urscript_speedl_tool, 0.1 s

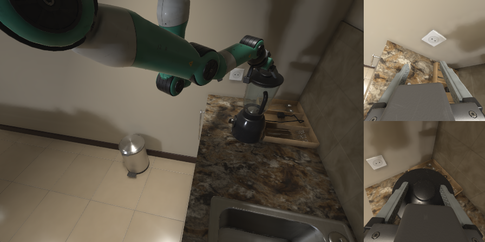R 360 350 688, 59 61 52, 66 0 -75, 70. L 224 461 898, 50 62 61, 77 -64 2, 67. Base. Camera 922, -1 68 74, 100 1 0

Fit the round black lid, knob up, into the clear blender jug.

speedl(in_tool([0.028, -0.001, -0.037, 0.00, 0.10, -0.01]), a=5) # right
rq_move(31) # right
speedl(in_tool([0.000, 0.000, 0.000, 0.00, 0.00, 0.00]), a=5) # left
rq_move(41) # left
set_base([0.000, 0.000, 0.00])
